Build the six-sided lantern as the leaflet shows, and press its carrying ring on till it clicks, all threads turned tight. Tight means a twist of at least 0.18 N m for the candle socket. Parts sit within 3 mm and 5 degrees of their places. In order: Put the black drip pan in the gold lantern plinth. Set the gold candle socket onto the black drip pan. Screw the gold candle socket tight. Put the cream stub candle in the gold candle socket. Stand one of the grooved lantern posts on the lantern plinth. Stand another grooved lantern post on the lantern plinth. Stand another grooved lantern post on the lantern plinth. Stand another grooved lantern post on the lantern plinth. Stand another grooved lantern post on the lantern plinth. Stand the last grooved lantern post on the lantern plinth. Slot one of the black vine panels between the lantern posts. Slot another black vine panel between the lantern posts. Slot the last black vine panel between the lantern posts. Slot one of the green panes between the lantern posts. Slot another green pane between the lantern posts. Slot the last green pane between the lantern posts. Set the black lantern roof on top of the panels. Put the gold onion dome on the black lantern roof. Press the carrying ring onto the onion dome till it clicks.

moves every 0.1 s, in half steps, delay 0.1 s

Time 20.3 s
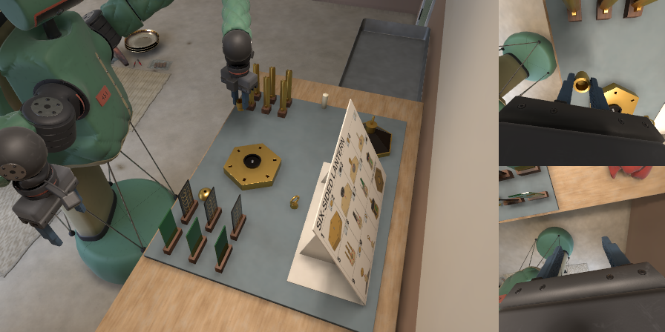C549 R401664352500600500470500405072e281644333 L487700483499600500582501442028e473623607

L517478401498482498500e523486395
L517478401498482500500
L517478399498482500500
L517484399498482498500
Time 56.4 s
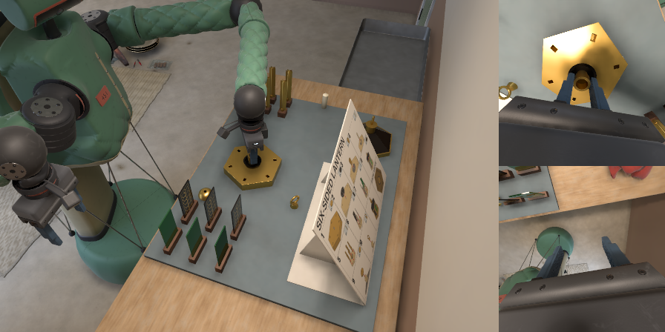C549 R401664352500600500470500405072e281644333 L494714442500600500489500599029e489658568

L498498502500604500500e501512490
L498498500500602500500
L498498500500602500500
L498496502498602500500e502514492
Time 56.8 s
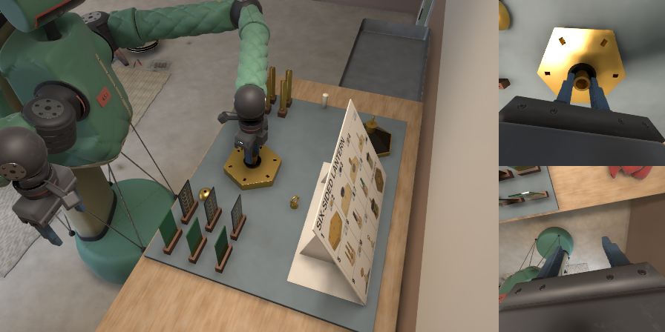C549 R401664352500600500470500405072e281645333 L494714441500600500568500574029e490662568

L498498502500596500500
L498498502500562500500
L498498502500524500500
hold
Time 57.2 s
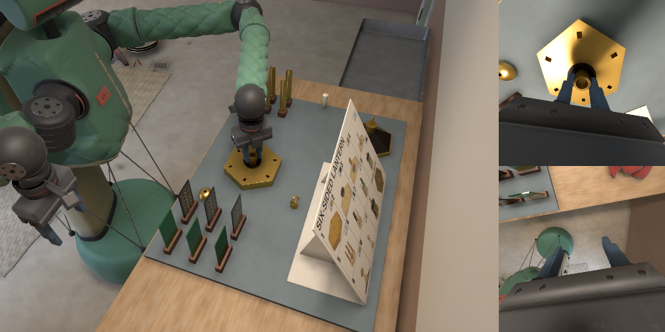C549 R401664352500600500470500405072e281644333 L494714442500600500593500536028e490663568

hold
L498498502498500500512
hold
hold
hold
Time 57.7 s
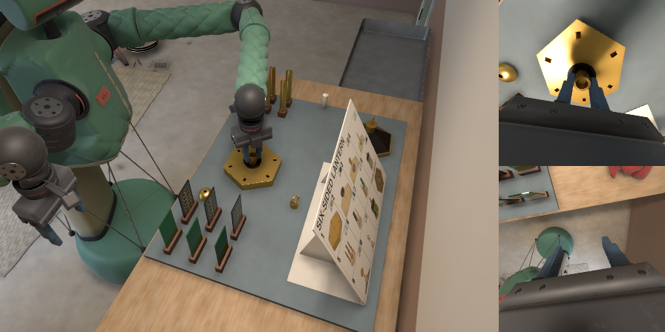C549 R401664352500600500470500405072e281644333 L494714441500600500593500536040e490663568

L498496502500494500500
L498496502500456500500
L498496502500416500500e499488488
L498496502500396500500
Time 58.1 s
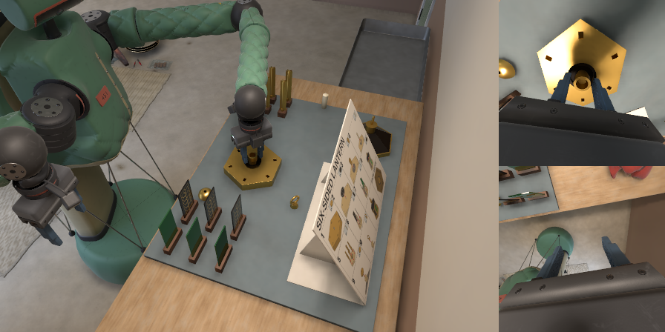C549 R401664352500600500470500405072e281644333 L494714441500600500588500548040e490663568

L498496502500392500500
L498496502500392500500e500494494
L500498504500394500500
L498496502500394500500e499486490
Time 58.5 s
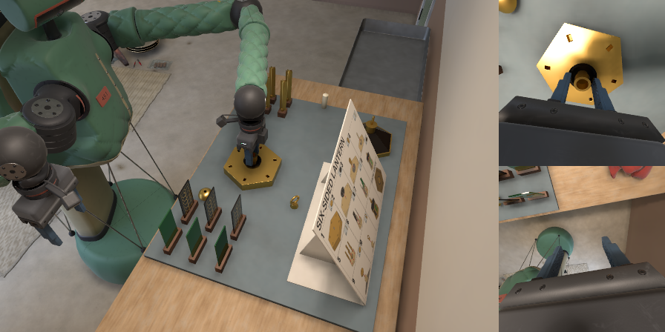C549 R401664352500600500470500405072e281643333 L494714441500600500518500598040e490659568

L498498502500392500500
L498496502500392498500e499488490
L498498502500394500500
L498496502500394500500e499488490
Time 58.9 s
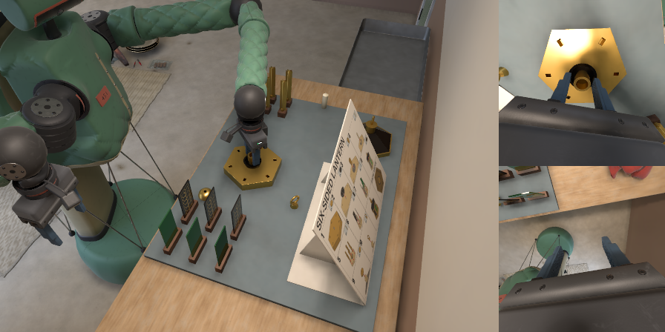C549 R401664352500600500470500405072e281644333 L494714442501600500441500581040e489656568

L498496502500396500500
L498496502500394500500e497480490
L498498502500392500500
L500496502500390500500
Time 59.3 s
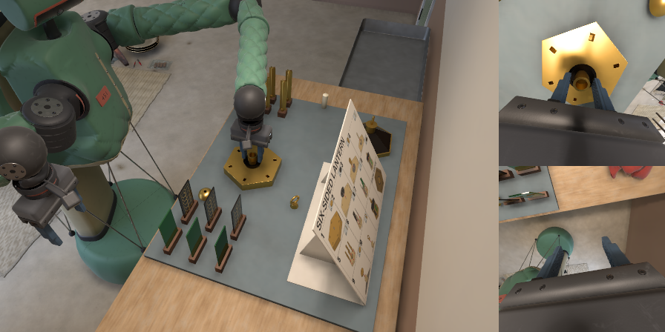C549 R401664352500600500470500405072e281644333 L494714442500600501401500515040e488652568

L498496502500394500500e499488490
L498496502500394500500
L498496502500392500500e497480490
L498498502500394500500
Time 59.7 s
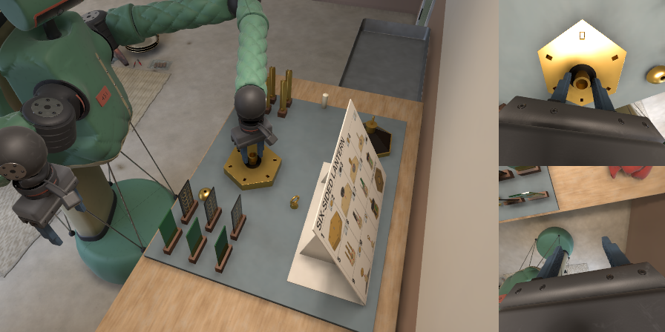C549 R401664352500600500470500405072e281644333 L494714442500600501421500439040e488648567

L498496502500402500500e497482490
L498498502500440500500
L498496502500476498500
hold
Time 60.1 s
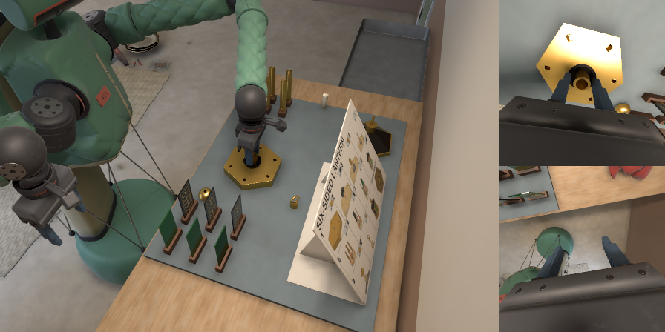C549 R401664352500600500470500405072e281644333 L494714442499600501467500406040e487644567

L498496502498500500460
hold
hold
hold
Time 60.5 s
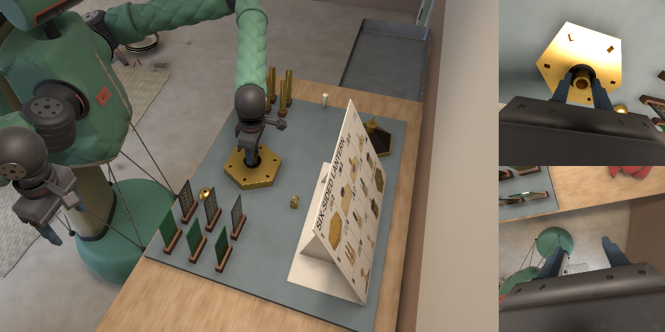C549 R401664352500600500470500405072e281644333 L494714442500600500468500405028e487644567

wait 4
L498500502
hold
hold
L498500502500546500500
L498500502500590500500e504524490
L498500502500608500500
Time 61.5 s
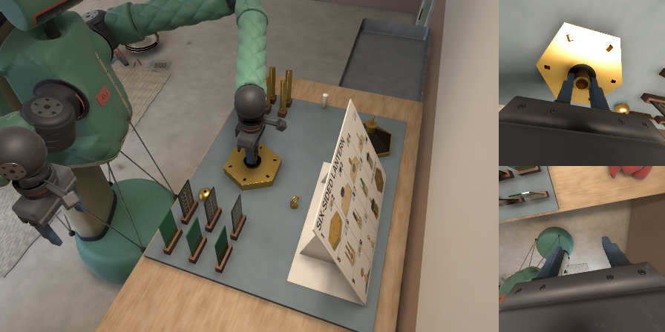C549 R401664352500600500470500405072e281644333 L494714442500600500448500415029e487647567

L498498502500610500500
L498498502500610500500e504524490
L498498502500610500500
L498498502500608500500
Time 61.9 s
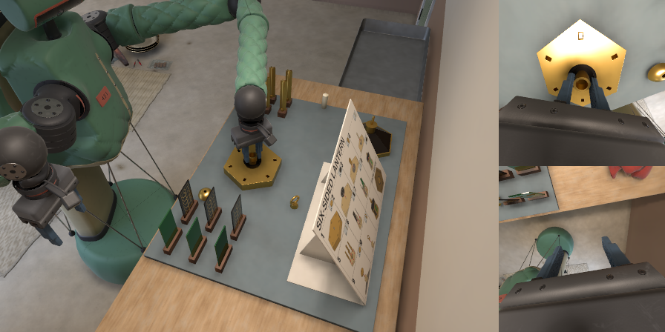C549 R401664352500600500470500405072e281644333 L494714441500600500403500478029e488651568

L498498502500610500500e504524492
L498498502500612500500
L498498502500602500500e502516492
L498498502500564500500
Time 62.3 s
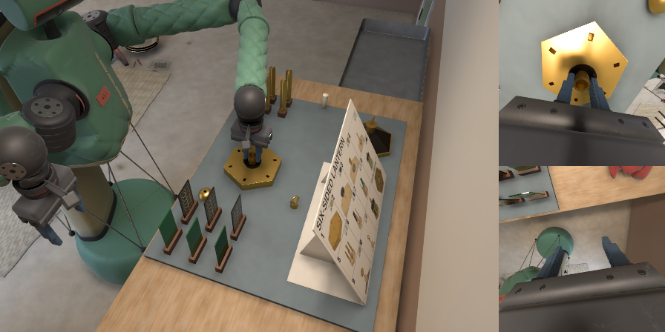C549 R401664352500600500470500405072e281644333 L494714441500600500416500555029e489655568

hold
hold
L500498502500502500500
hold
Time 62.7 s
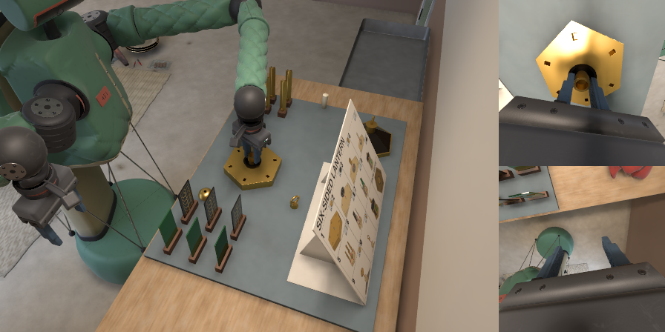C549 R401664352500600500470500405072e281644333 L494714442500600501428500569028e489655568

hold
L498498502500546500500
L498498502500590500500e502518492
L498498502498608500500
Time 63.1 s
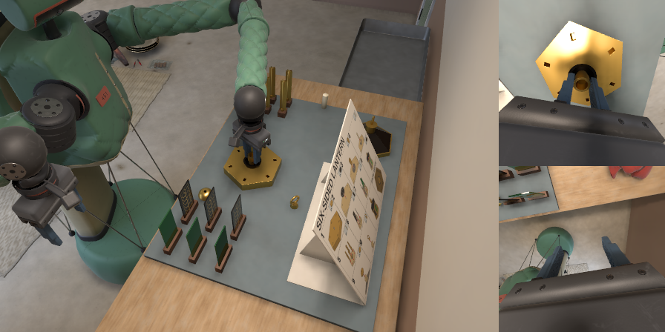C549 R401664352500600500470500405072e281644333 L494714442500600500445500583028e489657568

L500498502500610500500e502518492
L500498502500610500500
L498496500498610500500e502518494
L496496502500610500500
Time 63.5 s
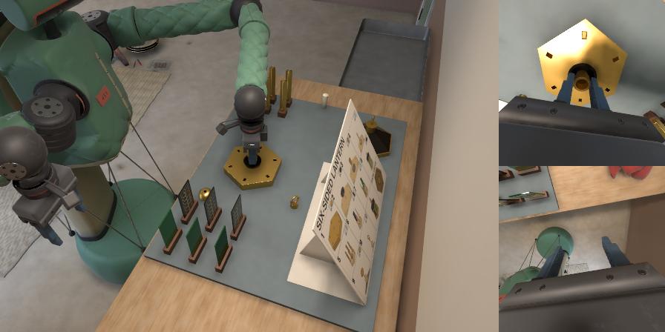C549 R401664352500600500470500405072e281644333 L494714442500600500520500598029e490660568

L498496502500612500500e501512490
L498498502500610500500
L498498502500600500500
L498496502500564500500
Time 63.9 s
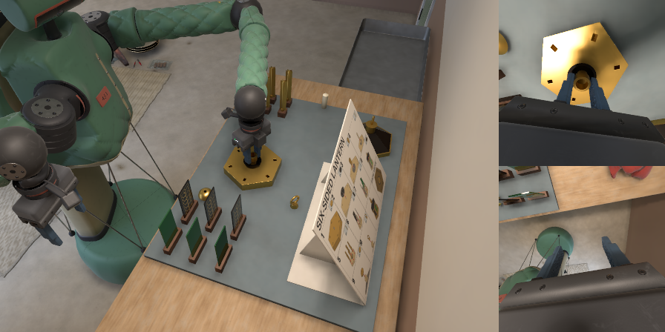C549 R401664352500600500470500405072e281644333 L494714442500600500580500560029e490662568

hold
L498496502498506500500
Le500498492
hold
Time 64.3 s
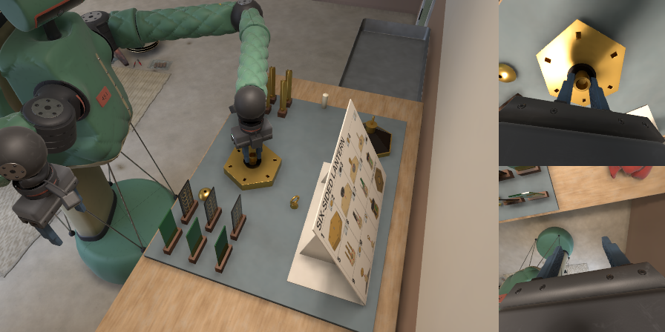C549 R401664352500600500470500405072e281644333 L494714442500600500593500536028e490664568

hold
L498496502500502500512
hold
hold
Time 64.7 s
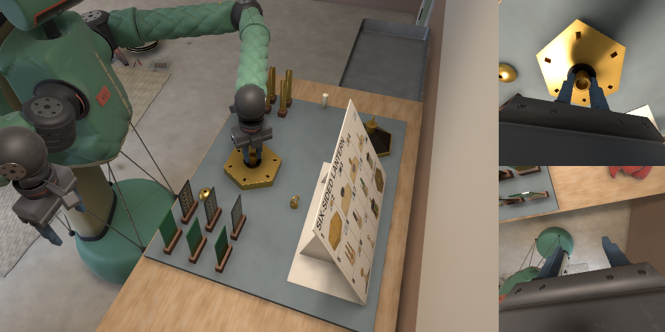C549 R401664352500600500470500405072e281644333 L494714441500600500593500536040e490663568

L498498502
L498498502500492500500
L498498502500456500500
L498496502500416500500e498492492
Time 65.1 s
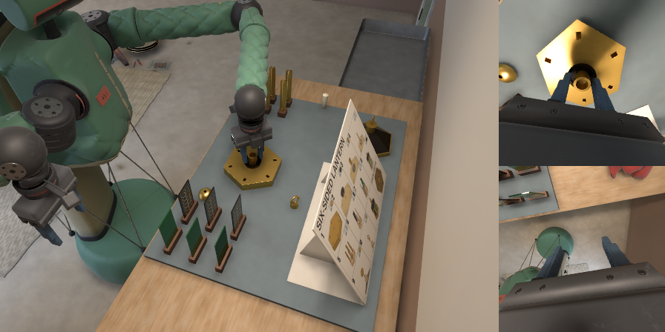C549 R401664352500600500470500405072e281644333 L494714441500600500591500542040e490663568

Re508498496 L498496502500398500500
L500496502500392500500
L498496502500394498500
L498500502500396498500
